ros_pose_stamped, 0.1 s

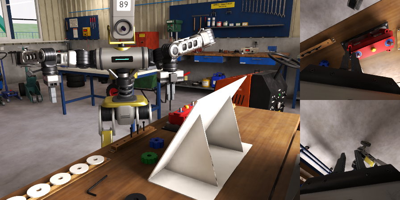R 330 -330 132, 1 0 -100, -89 -45 -1, 28. L 424 214 143, 0 1 -100, -21 98 1, 9. Base. Camera 1502 28 412, -96 8 -25, 9 100 -2
right_pose: {position: {x: 0.3300, y: -0.3298, z: 0.1319}, orientation: {x: -0.852, y: 0.523, z: -0.001, w: 0.003}}
right_gripper: {position: 0.0278}
left_pose: {position: {x: 0.4244, y: 0.2144, z: 0.1430}, orientation: {x: -0.105, y: 0.994, z: 0.004, w: 0.001}}
left_gripper: {position: 0.0086}
base: {forward: 0.0000, left: 0.0000, turn_left: 0.000}

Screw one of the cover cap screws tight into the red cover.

right_pose: {position: {x: 0.3299, y: -0.3298, z: 0.1318}, orientation: {x: -0.853, y: 0.523, z: -0.001, w: 0.003}}
left_pose: {position: {x: 0.4238, y: 0.2146, z: 0.1410}, orientation: {x: -0.104, y: 0.995, z: 0.002, w: 0.001}}
left_gripper: {position: 0.0002}
base: {forward: 0.0002, left: 0.0000, turn_left: 0.000}
